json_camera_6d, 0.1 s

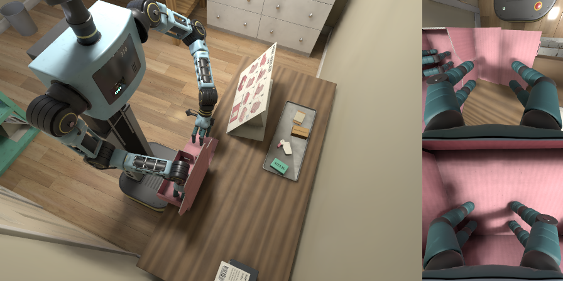R -119 220 1121, 0 47 89, 38 -82 43, 56, tips 19 -36 131, 19 36 131, -19 36 131, -19 -36 131. L -49 -13 1173, -16 78 61, 35 -53 77, 59, tips 19 38 132, 19 -38 131, -19 -38 131, -19 38 131. Base. Camera 1113, 0 -46 -89
{"right": {"position": [-0.119, 0.220, 1.121], "rotation": [-0.927, -0.335, 0.171, 0.376, -0.819, 0.433], "gripper": 0.056, "thumb": [0.019, -0.036, 0.131], "index": [0.019, 0.036, 0.131], "middle": [-0.019, 0.036, 0.131], "ring": [-0.019, -0.036, 0.131]}, "left": {"position": [-0.049, -0.013, 1.173], "rotation": [-0.922, -0.338, 0.186, 0.350, -0.530, 0.772], "gripper": 0.059, "thumb": [0.019, 0.038, 0.132], "index": [0.019, -0.038, 0.131], "middle": [-0.019, -0.038, 0.131], "ring": [-0.019, 0.038, 0.131]}, "base": [0.000, 0.000, 0.000]}

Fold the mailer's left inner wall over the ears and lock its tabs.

{"right": {"position": [-0.120, 0.226, 1.132], "rotation": [-0.925, -0.335, 0.179, 0.380, -0.817, 0.435], "gripper": 0.066, "thumb": [0.019, -0.038, 0.131], "index": [0.019, 0.045, 0.132], "middle": [-0.019, 0.038, 0.132], "ring": [-0.019, -0.036, 0.132]}, "left": {"position": [-0.050, -0.017, 1.177], "rotation": [-0.895, -0.367, 0.255, 0.429, -0.550, 0.716], "gripper": 0.058, "thumb": [0.019, 0.038, 0.132], "index": [0.019, -0.037, 0.131], "middle": [-0.019, -0.037, 0.131], "ring": [-0.019, 0.038, 0.131]}, "base": [0.000, 0.000, 0.000]}
